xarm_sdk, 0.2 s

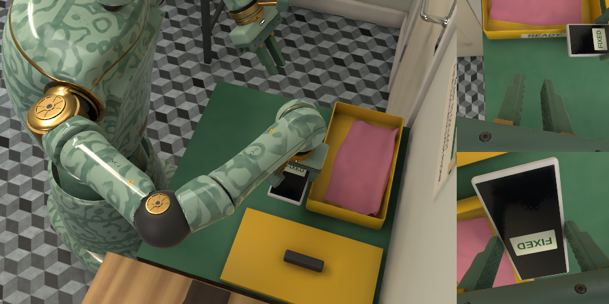R 569 -129 90, 0 20 -98, -100 9 2, 71. L 483 49 201, 53 -17 -83, -33 -94 -1, 20. Camera 602 -764 1041, -15 55 -82, 97 26 0
right.set_servo_cartesian([569.0, -129.2, 90.3, 179.1, 11.5, -95.3])
right.set_gripper_position(552)
left.set_servo_cartesian([482.7, 49.4, 201.5, -179.0, -33.6, -19.8])
left.set_gripper_position(156)

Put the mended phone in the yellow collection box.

right.set_servo_cartesian([619.4, -103.2, 89.6, 179.8, 11.8, -94.4])
right.set_gripper_position(473)
left.set_servo_cartesian([482.3, 49.5, 201.6, -179.1, -33.7, -19.8])
